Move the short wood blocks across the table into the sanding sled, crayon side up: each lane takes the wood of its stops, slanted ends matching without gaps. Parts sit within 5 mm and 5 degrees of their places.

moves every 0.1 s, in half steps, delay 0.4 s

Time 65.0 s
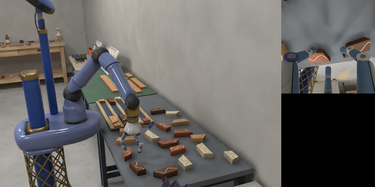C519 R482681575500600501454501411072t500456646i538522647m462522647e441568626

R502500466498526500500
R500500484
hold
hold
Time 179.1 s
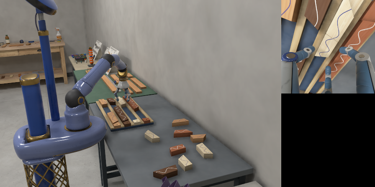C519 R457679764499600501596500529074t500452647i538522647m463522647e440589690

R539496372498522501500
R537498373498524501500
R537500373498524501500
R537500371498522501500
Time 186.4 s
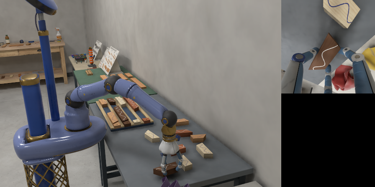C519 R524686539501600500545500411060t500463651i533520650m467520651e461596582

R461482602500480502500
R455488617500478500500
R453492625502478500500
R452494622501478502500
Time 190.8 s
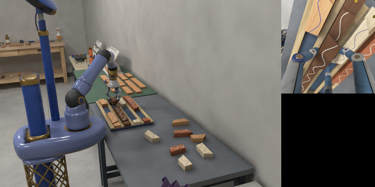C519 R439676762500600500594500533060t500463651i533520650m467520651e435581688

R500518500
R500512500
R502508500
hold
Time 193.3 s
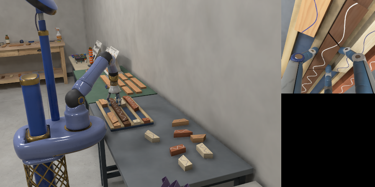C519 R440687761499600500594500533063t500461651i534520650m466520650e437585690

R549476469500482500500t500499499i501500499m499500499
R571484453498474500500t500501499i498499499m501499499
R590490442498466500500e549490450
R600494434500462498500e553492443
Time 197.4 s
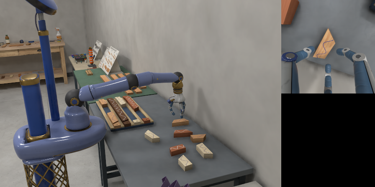C519 R554681688505600502477499597061t500452647i529517647m471517647e479612648

R500516500
R500508500
hold
hold
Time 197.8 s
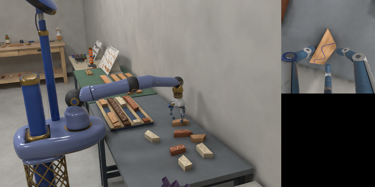C519 R554690688505600502476499597061t500452647i529517647m471517647e480617649

hold
Rt500506501i498499501m502499501
Rt500503502
Rt500503502i498499501
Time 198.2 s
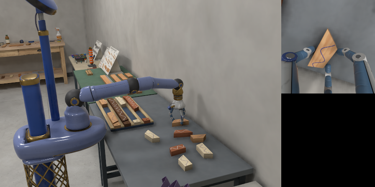C519 R554692688505600502476499597061t500452647i529517647m471517647e480618649

Rt500503502i498499501m502498501
Ri498499501m502498501
Rt500503502i498499501m502499501
Rt500504501i498498501m503499501
Rt500506500i497498500
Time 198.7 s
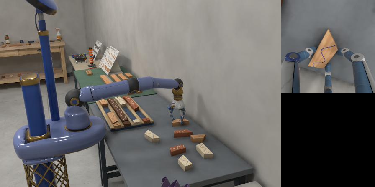C519 R554692688505600502476499597056t500455649i527516648m473516648e480618649

Rt500507500i497498500m503498500
Ri496497500m503497500
Rm503496500
Rt500505499i498496499
R500498500i499497499m502496499
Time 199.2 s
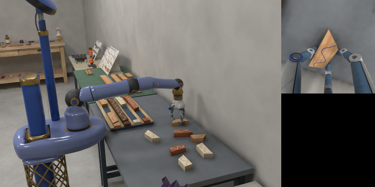C519 R554692688505600502476499597052t500458651i526515649m475515649e480618649

R500488500m501497499
R500474500
R498456500
R498442500
R489438503500504500500
R473440510500510500500e494446482
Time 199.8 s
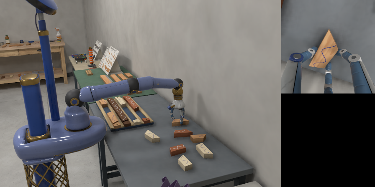C519 R554691688505600502476499597049t500459651i524515650m476515650e480618649

R448454520500520502500e487432468
R423470529500528502500
R403482536500534502500
R389488541500538502500
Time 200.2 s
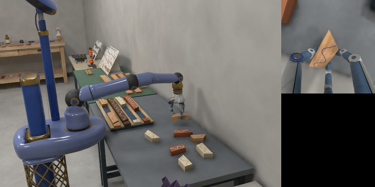C519 R553681689505600502477499597049t500459651i524515650m476515650e479611648

R385492542500540502500
R385496542501540502500
R384498544501540502500
R384500546501540502500
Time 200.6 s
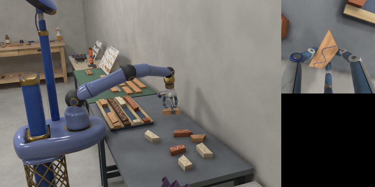C519 R541674693505600501492500600049t500459651i524515650m476515650e474594642

R384500546500540502500
R384502546500540502500e460464529
R386504544500540502500
R384504544501540502500
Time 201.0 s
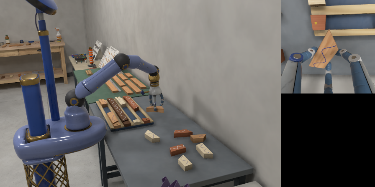C519 R516673702505600500521499598049t500459651i524515650m476515650e465579644

R382506545500540502500
R386506544500540502500
R386508544500540500500
R386506544500540500500
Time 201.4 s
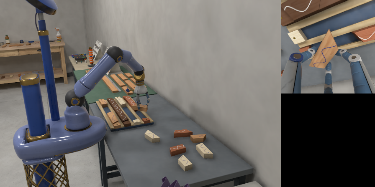C519 R489673713505600498552500585049t500459651i524515650m476515650e456570650

R386506544500540500500
R389504543500540500500
R400502538500534500500
R416502531500528500500
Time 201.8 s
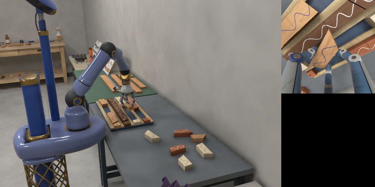C519 R467675721504600497573500568049t500459651i524515650m476515650e445566660

R443500521500520500500e483504519
R466502512502512500500e494504509
R486510505
R496518501
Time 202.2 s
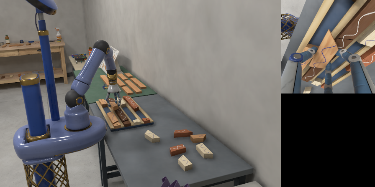C519 R440676731503600495591499542049t500459651i524515650m476515650e435564670

R500524500500500502500
R500526500
R500516500
R500504500
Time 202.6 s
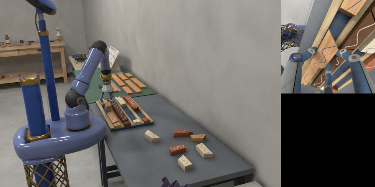C519 R431677735503600495595499532049t500459651i524515650m476515650e432565673

hold
hold
R505506489502500500500
R509512480
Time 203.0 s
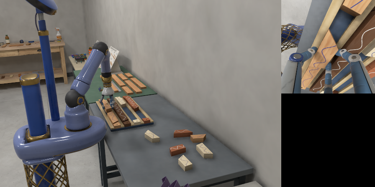C519 R431682735502600495595500532049t500459651i524515650m476515650e433567675

R508516483501498502500
R503516495
R501514496
R501510494
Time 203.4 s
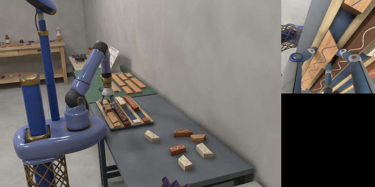C519 R432683733502600496595500532049t500459651i524515650m476515650e433567675

R501508496
R500506498
hold
hold
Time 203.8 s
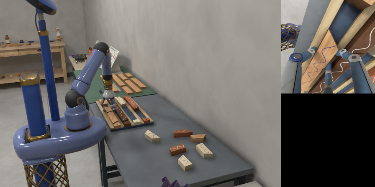C519 R433687732501600496594500533049t500459651i524515650m476515650e435568675

hold
R500500500t500503500i499498500m500498500
Rt500499500i499500500m500499500
Ri501500500m499501500
R498498500t500498500i502501500m498501500
R498490500i503501500m497501500
R496482499t500497499i503501499m497501499
R499476498t500498498i507503498m492504498
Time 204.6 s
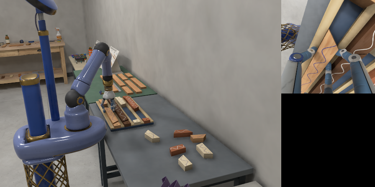C519 R433688731501600496594500533051t500458651i524516650m476515650e435568675

R500470498t500497497i509504497m490505497
R509468490500498500500t500495497i511505498m489506498
R520470476500492500500t500499498m493503499
R538476452500482500500t500502499i504502499
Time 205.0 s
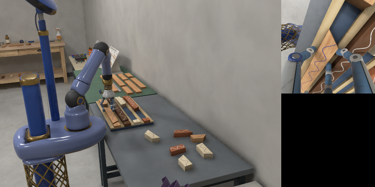C519 R432686731501600496594500533056t500456651i527517650m474517650e434567674

R556484429500474502500t500504500
R571490410500468502500t500503500
R580494400500466502500e523480423
R583496395498464501500e523486423
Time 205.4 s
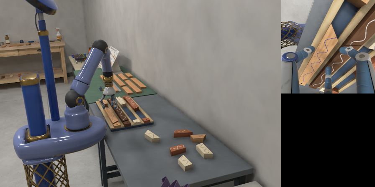C519 R435679728501600497593500537074t500452647i538522647m462522647e433564669

R584498393498462501500
R584500393500462502500
R583500395500462502500
R583500397498462501500
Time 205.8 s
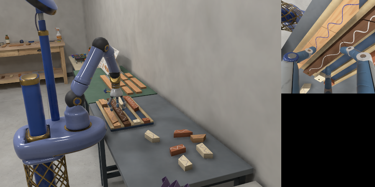C519 R451677708501600497581501558073t500456647i538522646m462522647e437558654

R583500395498462500500
R583502395500462500500e521510429
R584502393500462500500e526518426
R585504395500464500500
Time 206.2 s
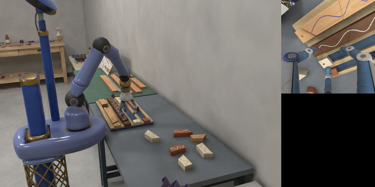C519 R469677685500600498562501579073t500456647i538522646m462522647e440556638

R583504397498464500500
R583506397498462500500
R583506397500462500500
R584508393500462500500
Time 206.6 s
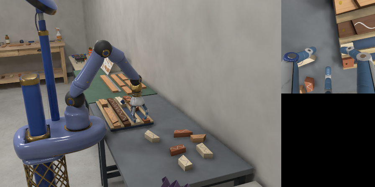C519 R485677665500600499540501592073t500456647i538522646m462522647e444558623

R583508395498462500500
R585508395498462500500e528556437
R583506397500462500500
R585506395500462500500
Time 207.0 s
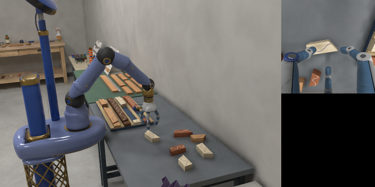C519 R505678640500600500510500599073t500456647i538522646m462522647e450565608

R582506400499464498500
R573504413499468498500
R559502428499474498500
R543500451499480498500
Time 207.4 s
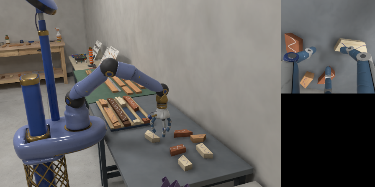C519 R523680617499600500482500598073t500456647i538522646m462522647e455577594

R527500472499488498500
R513500489
hold
R501498502500500500500
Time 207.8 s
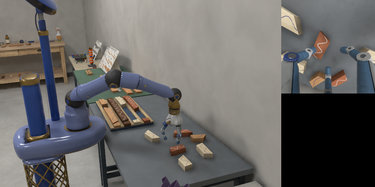C519 R536681601499600500462499593073t500456647i538522646m462522647e461590588

hold
hold
R501522504500498500500
R502544507
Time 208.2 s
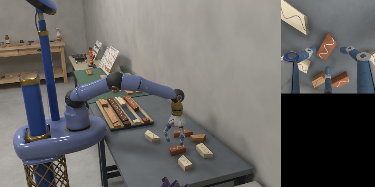C519 R540681597500600500457500590073t500456647i538522646m462522647e463593587

R505550505500498500500
R501540502e508526494
R500528500
R498518500
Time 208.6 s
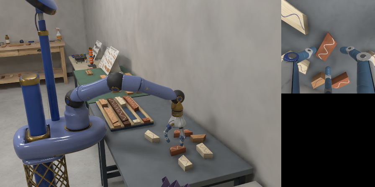C519 R540684597500600500457500590073t500456647i538522646m462522647e463594587

hold
R500502500
hold
hold
